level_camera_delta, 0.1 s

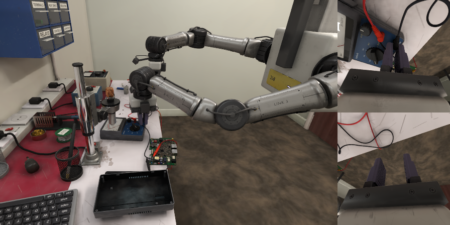R -50 313 932, 0 100 -5, 6 5 100, 40. L -84 392 693, -1 100 2, 95 0 32, 9. Base. Camera 438, 2 45 89, 100 -5 0

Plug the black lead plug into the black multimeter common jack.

R501500500500500500500 L503511500499500499492 B500500500
